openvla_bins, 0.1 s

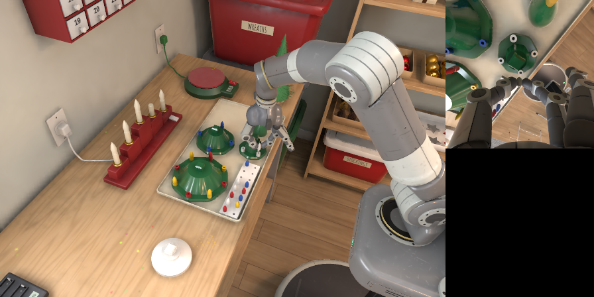R 127 -17 1158, -3 70 71, 99 -8 12, 7, tips 0 -17 175, 30 98 175, 0 14 178, -30 103 173. Camera 896, 3 -70 -72

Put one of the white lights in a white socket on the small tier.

128 128 128 128 128 128 0 128 128 128 128 128 128 128 128 128 128 127 129
